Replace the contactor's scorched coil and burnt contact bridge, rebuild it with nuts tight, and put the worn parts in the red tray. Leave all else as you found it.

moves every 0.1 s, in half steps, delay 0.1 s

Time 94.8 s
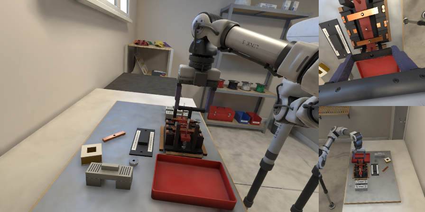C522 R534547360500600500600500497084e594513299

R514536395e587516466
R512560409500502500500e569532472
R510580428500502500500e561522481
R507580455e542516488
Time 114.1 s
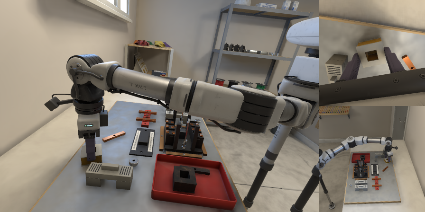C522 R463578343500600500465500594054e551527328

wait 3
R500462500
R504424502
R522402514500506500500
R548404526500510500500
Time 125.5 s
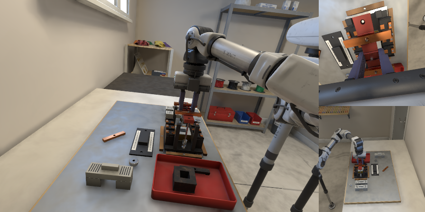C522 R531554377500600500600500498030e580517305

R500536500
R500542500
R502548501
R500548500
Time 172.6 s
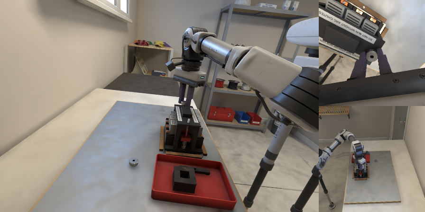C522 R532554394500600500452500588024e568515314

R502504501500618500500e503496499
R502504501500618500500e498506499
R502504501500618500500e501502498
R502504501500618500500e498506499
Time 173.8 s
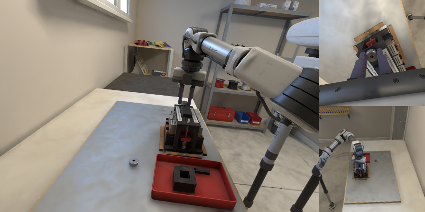C522 R532554394500600500586500449024e568515314

R500504500500618500500e500500500
R502504501500618500500e497504501
R502504501500618500500e502496501
R500504500500618500500e497504501
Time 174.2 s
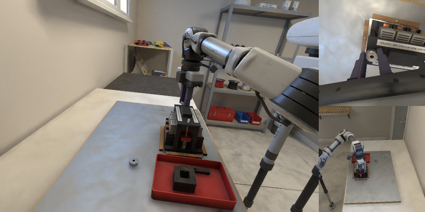C522 R532554394500600500527500404024e568516314

R500504500500618500500e500502500
R500504500500618500500
R502504501500608500510e484534502
R501504503500568500500
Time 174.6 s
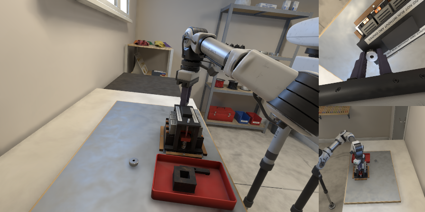C522 R532554394500600500438500422024e566519314

R501504503500526500500
hold
hold
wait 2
R498500499500452500500
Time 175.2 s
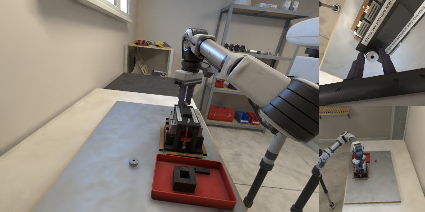C522 R532554394500600500429500429034e565521314

R499500497500402500500
R501500498500382500500
R502500501500380500500e530440500
R500500500500380500500e523454502
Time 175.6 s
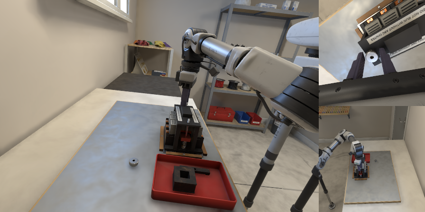C522 R532554394500600500490500400034e571510314

R500500500500380500500e513476501
R500500500500382500500e504494502
R500500500500382500500e502498501
R500498500500380500500e500502500
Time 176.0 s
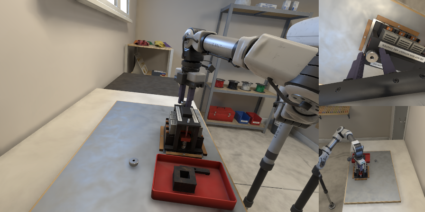C522 R532554394500600500571500430034e572507314

R500500500500380500500e496508498
R500500500500380500500e500498500
R500500500500380500500e503496499
R500500500500382500500e498504499
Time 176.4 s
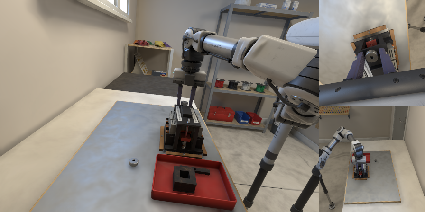C522 R532554394500600500600500501034e572507314

R500500500500382500500e498506499
R498500499500380500500e500500500
R500500500500380500500e500500500
R500500500500380500500e502496501
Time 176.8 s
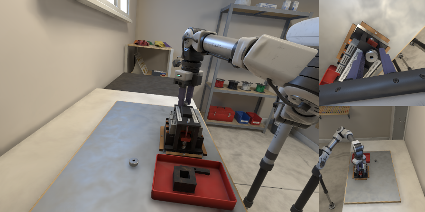C522 R532554394500600500562500578034e572507314

R500500500500382500500e500500500
R500498500500382500500e496506500
R500500500500380500500e502496501
R500500500500380500500e502498501
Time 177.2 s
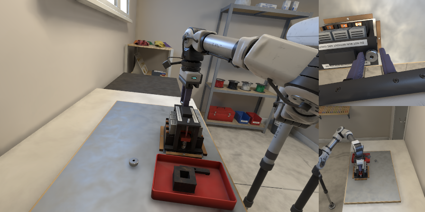C522 R532554394500600501468500595034e572507314

R500500500498380499500e497504501
R500500500500380500500e501496503
R500500500500390500478e508484501
R500500500500430500500e504490502
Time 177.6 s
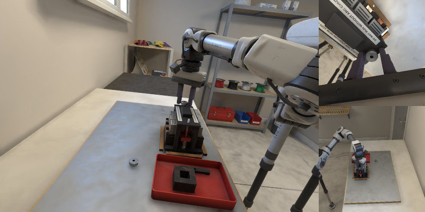C522 R532554394500600500406500534034e573506314

R500500500
hold
hold
hold
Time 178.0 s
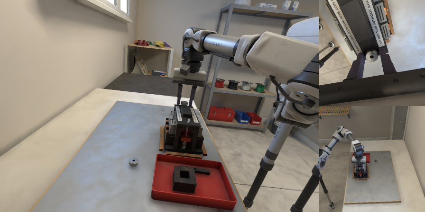C522 R532554394500600500401500515034e573506314

hold
hold
R500500500500508500490
R500500500500548500490
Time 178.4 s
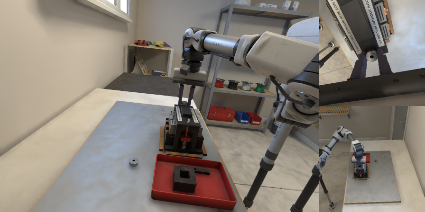C522 R532554394500600500401500515024e573506314

R500500500500594500500
R500500500500616500500e470556498
R500500500500618500500e480538500
R500500500500618500500e488522501
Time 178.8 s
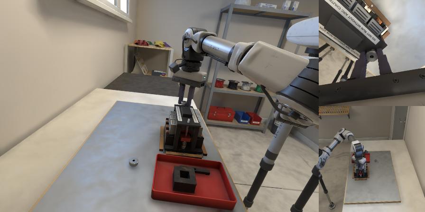C522 R532554394500600500433500574024e568515314

R500500500500620500500e497504501
R500500500500620500500e497504501
R499500502500620500500e500498500
R499500502500620500500e504490500
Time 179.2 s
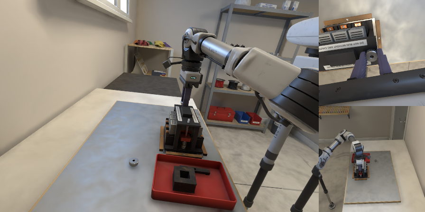C522 R532554394500600500505500600024e568516314

R499500502500620500500e500498500
R499500502500620500500e499498502
R499500502500620500500e501500498
R499500502500618500500e500500500
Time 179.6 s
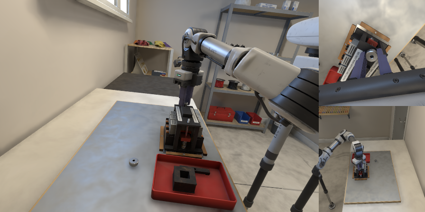C522 R532554394500600500581500559024e568516314

R499500502500618500500e500500500
R499500502500620500500e496508500
R499500502500620500500e500500500
R501500503500620500500e504492500
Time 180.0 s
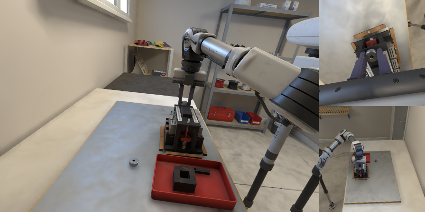C522 R532554394500600500593500463024e568516314

R501500503500620500500e500498500
R501500503500620500500e500498500
R501500503500620500500e497504501
R502500501500620500500e500502500
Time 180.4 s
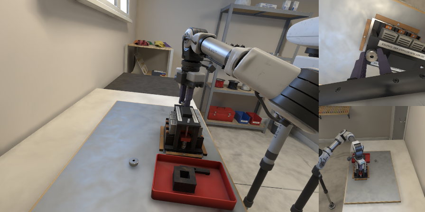C522 R532554394500600500530500405024e568516314

R502500501500620500500e501502498
R502500501500620500500e499500502
R502500501500612500510
R502500501500570500500
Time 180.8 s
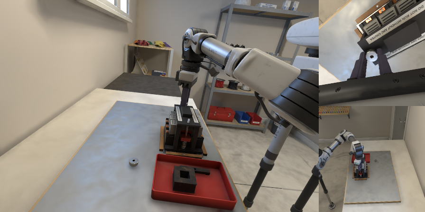C522 R532554394500600500445500417024e567518314

hold
hold
R500500500500500500500
hold
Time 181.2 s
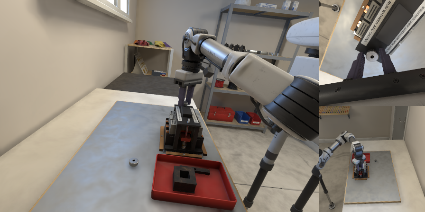C522 R532554394500600500429500430034e566519314

R500500500500492500500
R500500500500450500500e513470499
R500500500500406500500
R500500500500384500500
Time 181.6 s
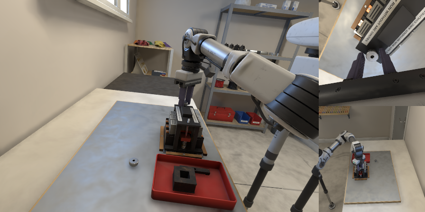C522 R532554394500600500440500420034e567517314

R500500500500380500500
R500500500501380498500e516470503
R500498500502382501500e505496498
R500500500500382500500e501502498
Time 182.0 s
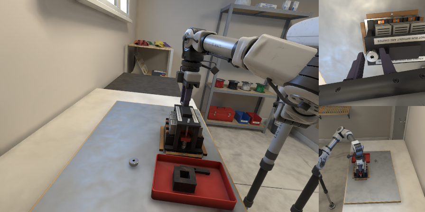C522 R532554394500600500524500403034e572507315

R500500500500380500500e498504499
R500500500500380500500e500500500
R500500500500380500500e503496499
R500500500500380500500e498502499
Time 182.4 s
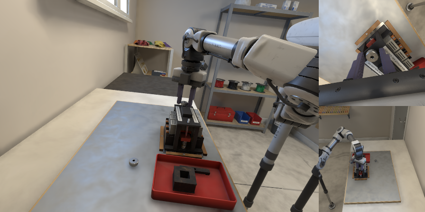C522 R532554394500600500590500457034e572508314

R500500500500382500500e501500498
R500500500500382500500e503496499
R500500500500380500500e498504499
R500500500500380500500e496508500
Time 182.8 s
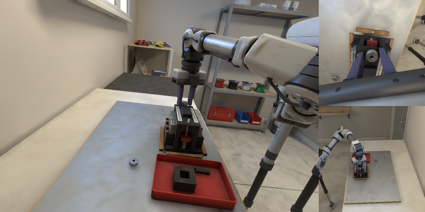C522 R532554394500600500590500543034e572507315

R500500500500380500500e503498499
R500500500500382500500e503498499
R500500500500382500500e503498499
R500500500500380500500e500500500
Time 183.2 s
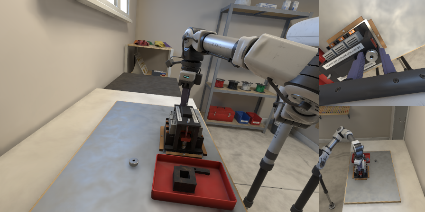C522 R532554394500600500523500597034e572507314

R500500500500380500500e496506498
R500500500500380500500e502498501
R500500500500380500500e502496501
R500500500498380499500e497502501
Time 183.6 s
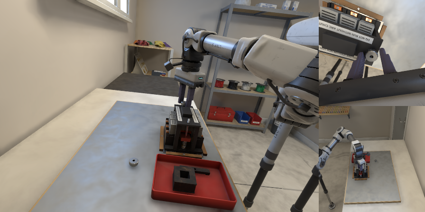C522 R532554394500600500430500571034e572507314

R500500500500390500478e502496501
R500502500500430500500
R500500500
hold
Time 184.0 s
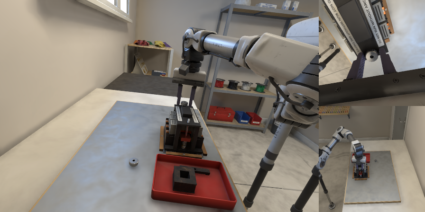C522 R532554394500600500401500515027e573506315

hold
hold
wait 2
R500500500500550500500
R500500500500598500500e473550497
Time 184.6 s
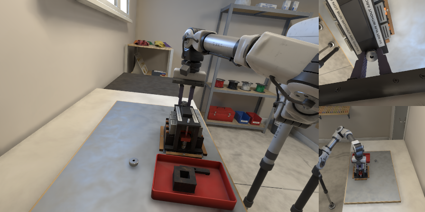C522 R532554394500600500401500515023e573506315

R500498500500618500500
R500498500500620500500e480536500
R500498500500618500500e494512499
R500498500500618500500e502496501
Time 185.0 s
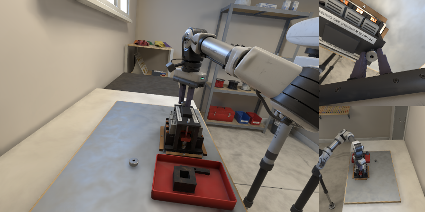C522 R532554394500600500442500582023e568515314

R500498500500620500500e502496501
R499498502500620500500e498502499
R499500502500620500500e500498500
R499500502500620500500e495506502
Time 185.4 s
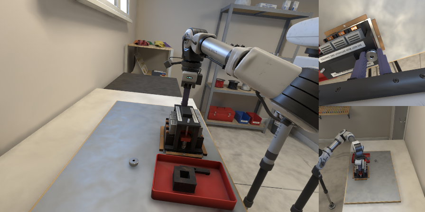C522 R532554394500600500527500596023e568516314

R499498502500620500500e501500498
R499498502500620500500e497502501
R499498502500618500500e498504499
R499498502500620500500e504490500
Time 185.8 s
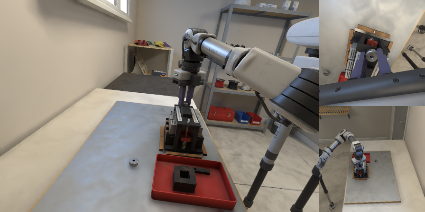C522 R532554394500600500596500529023e568517314

R499498502500620500500e502494501
R499500502500620500500e500498500
R501498503500620500500e499500502
R501498503500620500500e497504501
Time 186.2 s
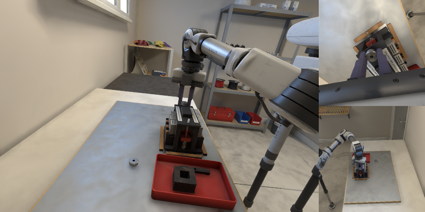C522 R532554394500600500583500444023e568516314

R501498503500620500500e499498502
R501498503500620500500e497502501
R502498501500618500500e499498502
R502500501500618500500e504490502
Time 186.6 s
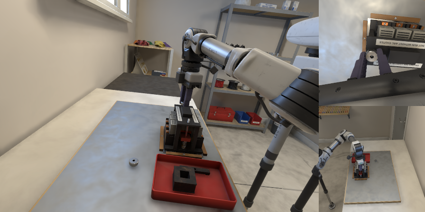C522 R532554394500600500508500400023e568516314

R502500501498620499500e499498502
R502498501498612499510
R502498501500570500500
R500498500500526500500
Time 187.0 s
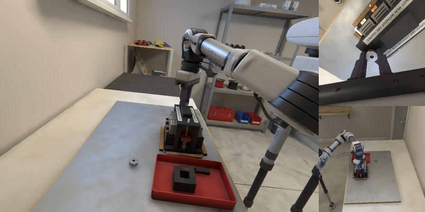C522 R532555394500600500437500422023e567518314

hold
hold
R500500500
R500502500500492500500
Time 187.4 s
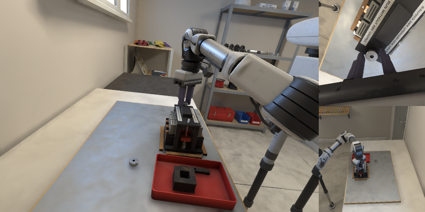C522 R532554394500600500429500430033e566520314

R500500500500450500500e514472498
R500500500500406500500
R502500501500384500500
R500500500500380500500
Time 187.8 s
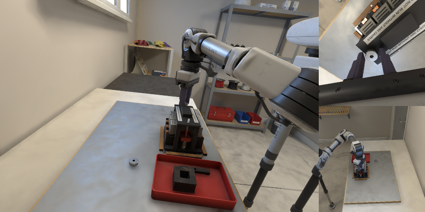C522 R532554394500600500468500405033e570512314

R500500500500380500500e518470499
R500500500500382500500e503496499
R500500500500382500500e503498499
R500500500500380500500e501500498
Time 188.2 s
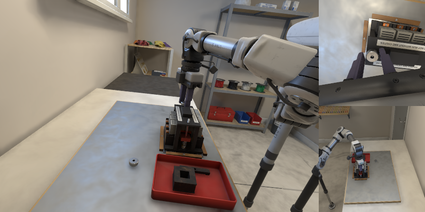C522 R532554394500600500544500410033e572508314

R500500500500380500500e499504497
R500500500500382500500e503498499
R500500500500382500500e503498499
R500500500500380500500e501500498
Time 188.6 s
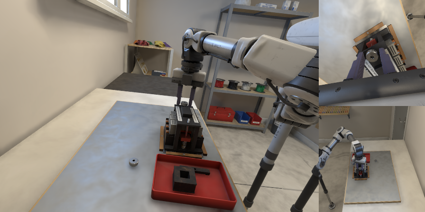C522 R532554394500600500599500489033e572507315

R500500500500380500500e501500498
R500500500500380500500e496508498
R500500500500380500500e503498499
R500500500500382500500e503496499
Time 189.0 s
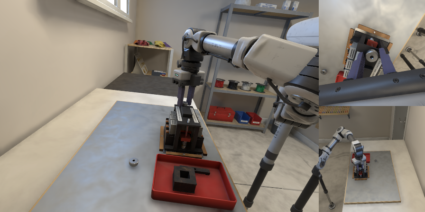C522 R532554394500600500571500571033e572507314

R500500500499382502500e498504499
R500500500499380502500e498504499
R500500500500380500500e500500500
R500500500500380500500e500500500
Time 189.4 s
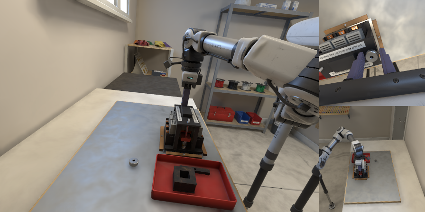C522 R532554394500600500500500600033e572508314

R500500500500380500500e502496501
R500500500500382500500e500500500
R500500500500382500500e500500500
R500500500500388500478e502496501
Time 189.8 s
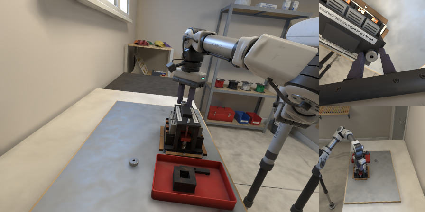C522 R532554394500600500416500554033e572507314

R500500500500430500500
R500500500500474500500
hold
hold
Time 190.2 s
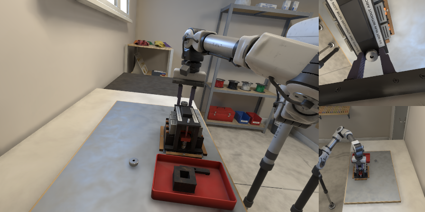C522 R532554394500600500401500514024e573506315

hold
R500500500500510500490
R500500500500550500490
R500500500500594500500e474550495
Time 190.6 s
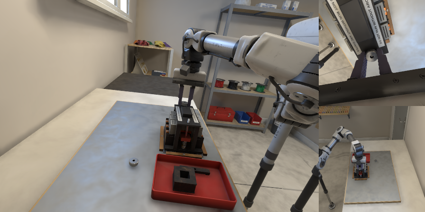C522 R532554394500600500401500517023e573506315

R500500500500616500500
R500500500500618500500e485530500
R500500500500618500500e494514499
R500500500500620500500e500502500
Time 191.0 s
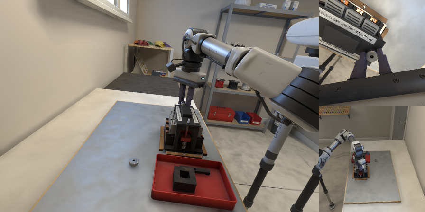C522 R532555394500600500442500581023e568515314

R500500500500620500500e502496501
R499500502500620500500e497504501
R499500502500620500500e499498502
R499500502500620500500e502496501
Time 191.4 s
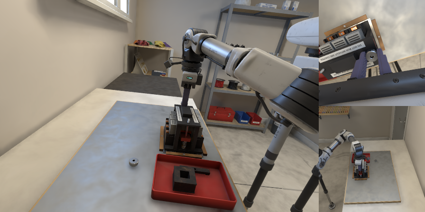C522 R532555394500600500538500593023e568516314

R499500502500618500500e502496501
R499500502500620500500e499496502
R499500502500620500500e495504502
R499500502500620500500e499498502
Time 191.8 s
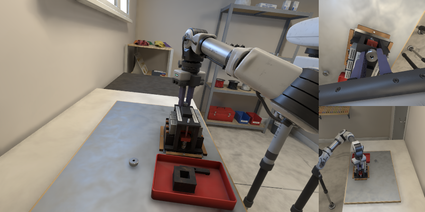C522 R532555394500600500596500529023e568516314

R499500502500620500500e497504503
R499500502500620500500e499500502
R499500502500620500500e499498502
R501500503500618500500e497502501
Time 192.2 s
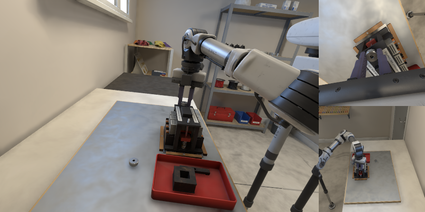C522 R532555394500600500582500443023e568516314

R501500503500618500500e500498500
R501500503500620500500e502494501
R502500501500620500500e502496501
R502500501500620500500e502496501
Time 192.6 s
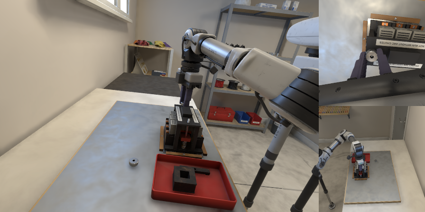C522 R532555394500600500508500400023e568516314

R502500501500620500500e497504501
R502500501500612500510
R500500500500570500500
R500498500500526500500
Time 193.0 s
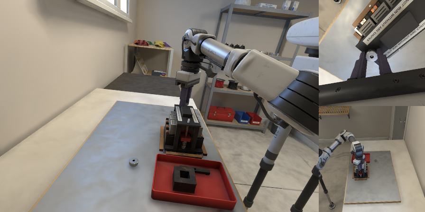C522 R532555394500600500432500427023e566519314

hold
hold
R500502500
hold
